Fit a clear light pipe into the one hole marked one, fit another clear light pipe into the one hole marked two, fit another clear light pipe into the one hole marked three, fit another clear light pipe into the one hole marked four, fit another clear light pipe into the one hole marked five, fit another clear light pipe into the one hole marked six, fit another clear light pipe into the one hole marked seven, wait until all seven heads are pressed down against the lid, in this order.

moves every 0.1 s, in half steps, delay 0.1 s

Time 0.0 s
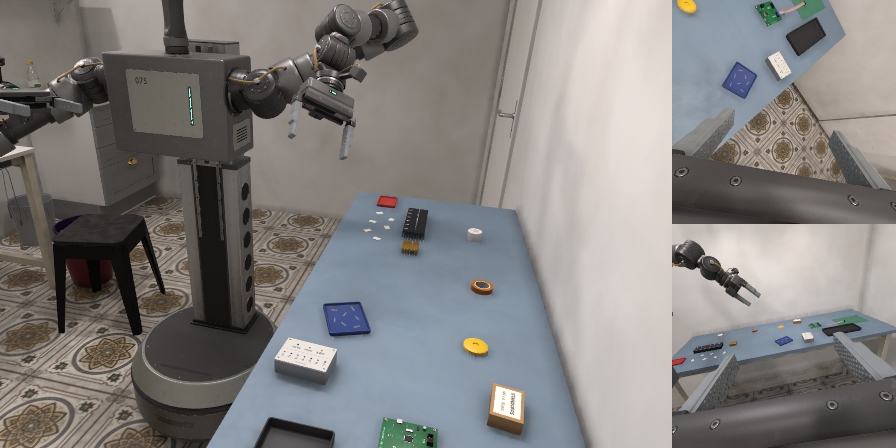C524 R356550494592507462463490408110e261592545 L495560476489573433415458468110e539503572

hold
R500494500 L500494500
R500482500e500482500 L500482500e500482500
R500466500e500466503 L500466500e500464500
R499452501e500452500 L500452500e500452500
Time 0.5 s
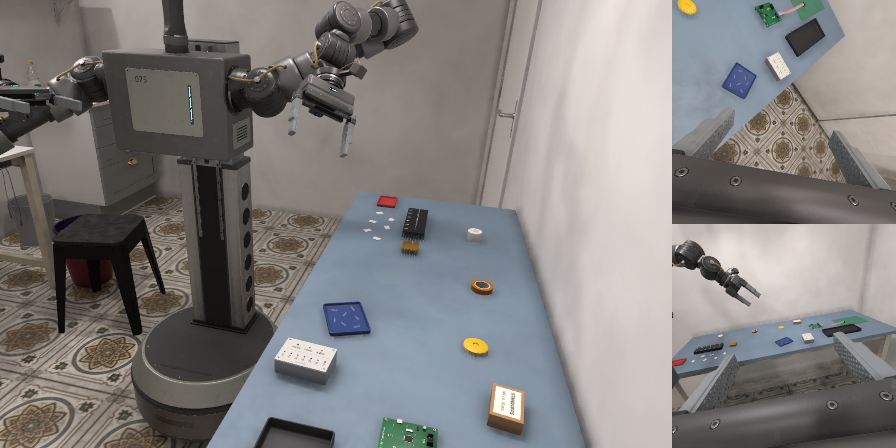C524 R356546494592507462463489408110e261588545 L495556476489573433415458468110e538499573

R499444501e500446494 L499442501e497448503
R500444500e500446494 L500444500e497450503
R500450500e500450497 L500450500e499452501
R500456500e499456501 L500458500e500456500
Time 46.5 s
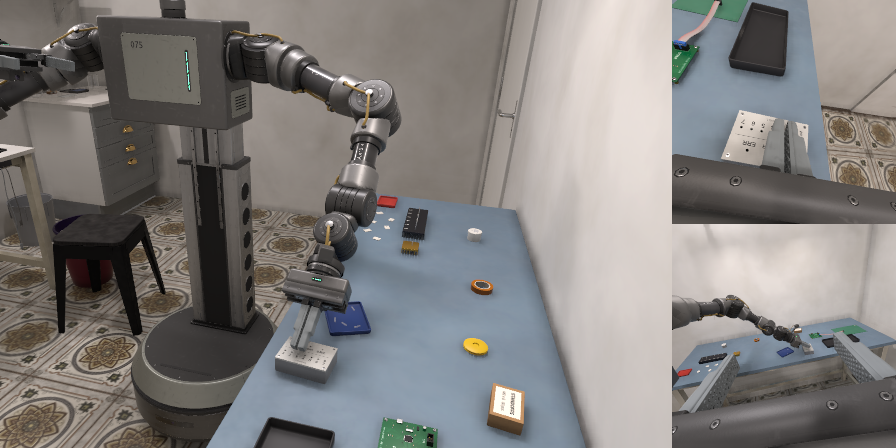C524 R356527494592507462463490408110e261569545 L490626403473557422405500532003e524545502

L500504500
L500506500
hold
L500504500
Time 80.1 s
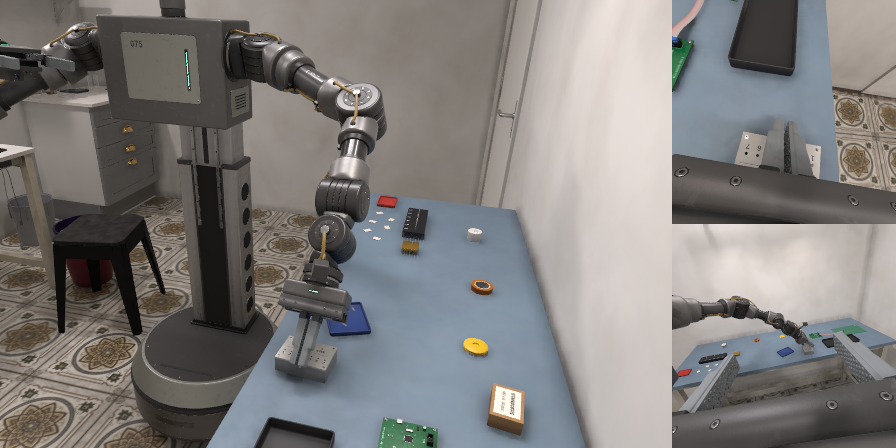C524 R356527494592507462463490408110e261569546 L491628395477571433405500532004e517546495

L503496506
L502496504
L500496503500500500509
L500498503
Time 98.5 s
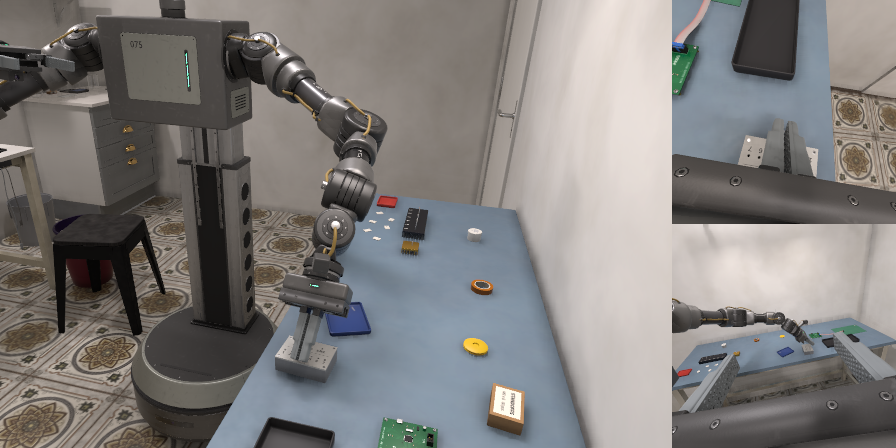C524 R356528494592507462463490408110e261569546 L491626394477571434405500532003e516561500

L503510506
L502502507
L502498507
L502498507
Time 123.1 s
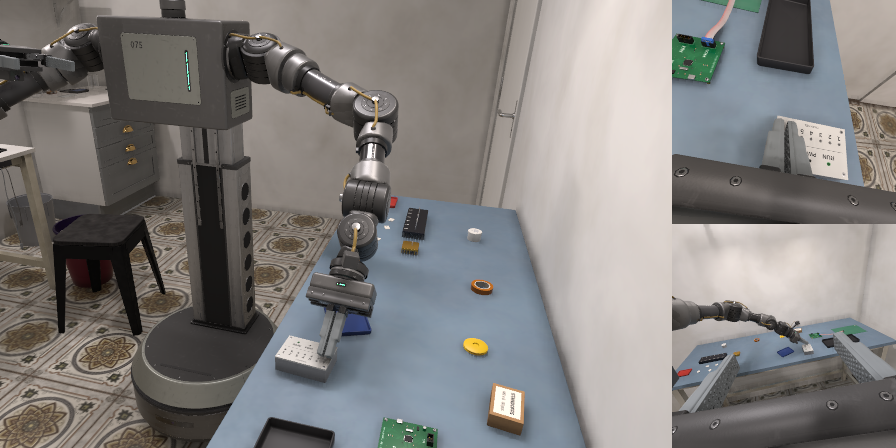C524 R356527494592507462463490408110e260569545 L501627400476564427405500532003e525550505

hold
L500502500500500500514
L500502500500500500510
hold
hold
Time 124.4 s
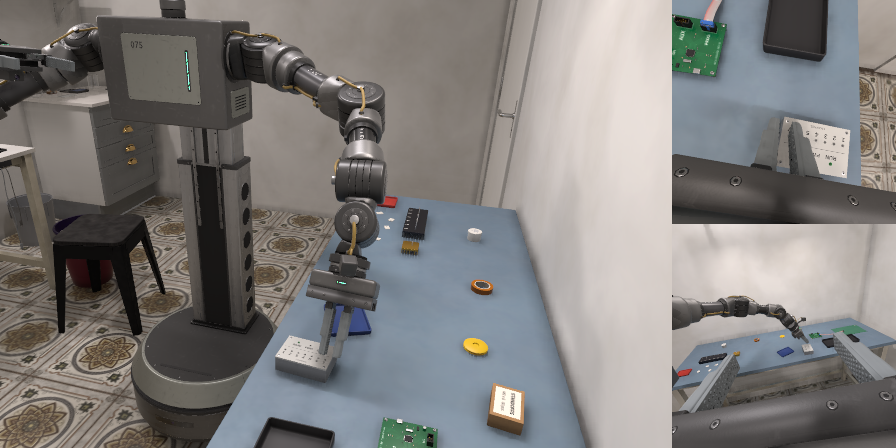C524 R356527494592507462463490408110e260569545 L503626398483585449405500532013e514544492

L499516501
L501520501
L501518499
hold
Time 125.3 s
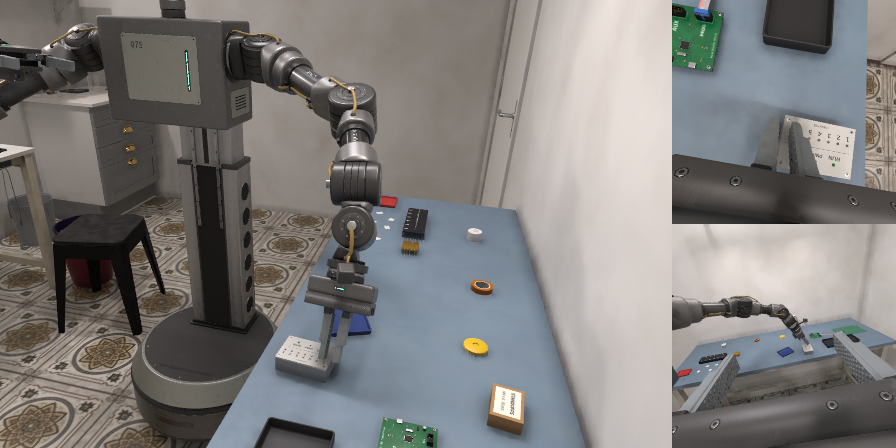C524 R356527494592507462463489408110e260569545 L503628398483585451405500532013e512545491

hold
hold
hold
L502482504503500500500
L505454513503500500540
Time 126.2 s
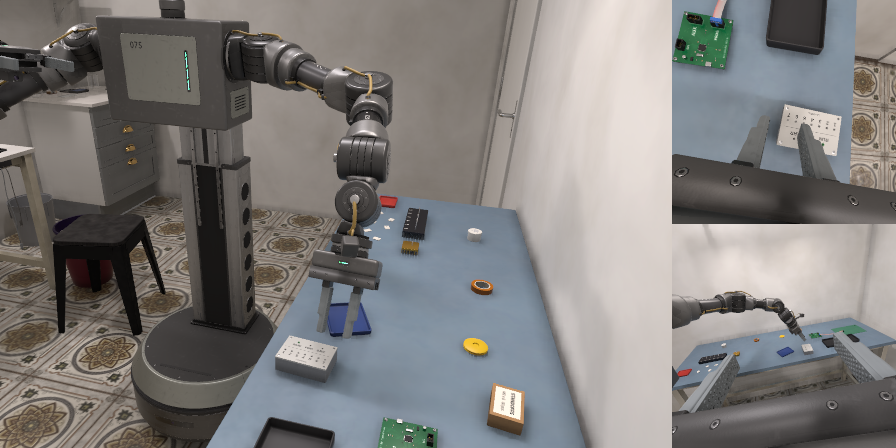C524 R356527494592507462463490408110e260569545 L506615407484586452405501532048e526535501

L511480535
hold
L499500501
hold
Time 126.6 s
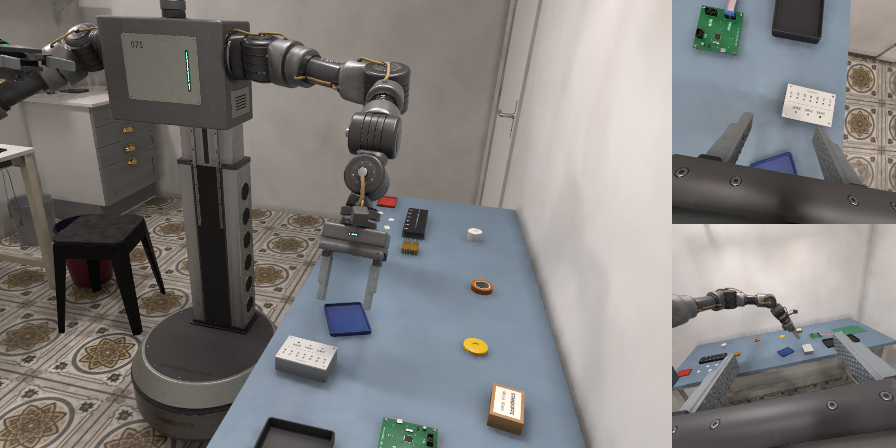C524 R356528494592507462463490408110e261569545 L508611413484586452405500532070e530534506

hold
hold
hold
hold
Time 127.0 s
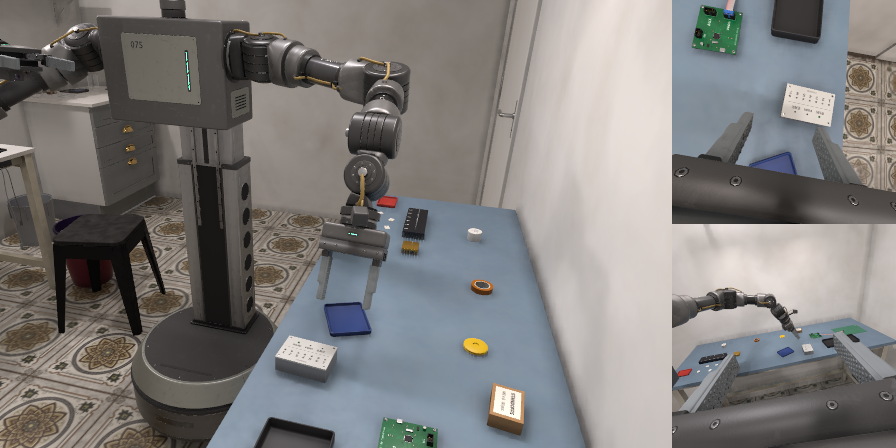C524 R356527494592507462463489408110e261569545 L508611414484586452405500532070e530534506

hold
hold
hold
hold
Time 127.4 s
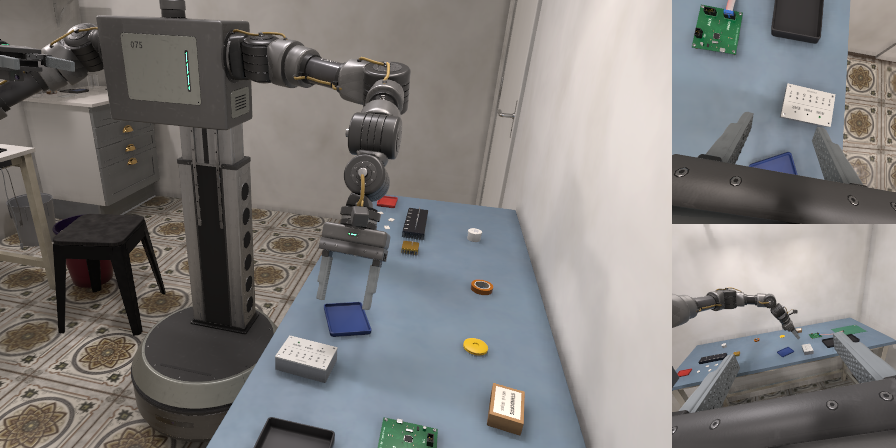C524 R356527494592507462463490408110e260569545 L508611414484586452405500532070e530534506

hold
hold
hold
hold
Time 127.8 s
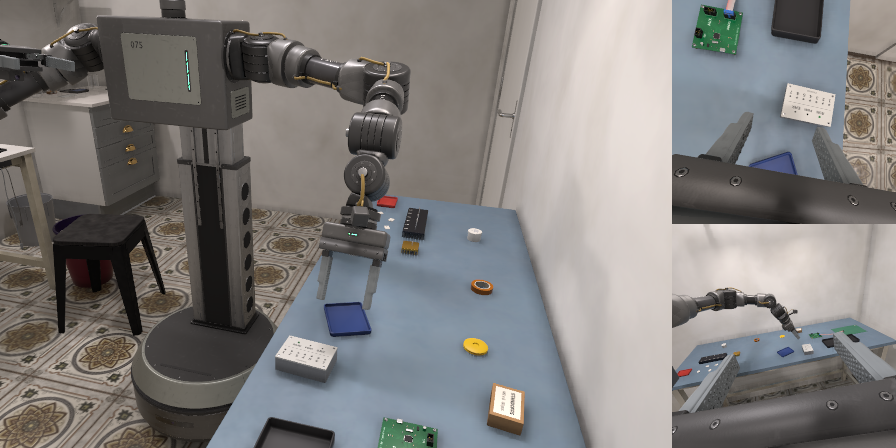C524 R356527494592507462463490408110e260569545 L508611414484586452405500532070e530534506

done
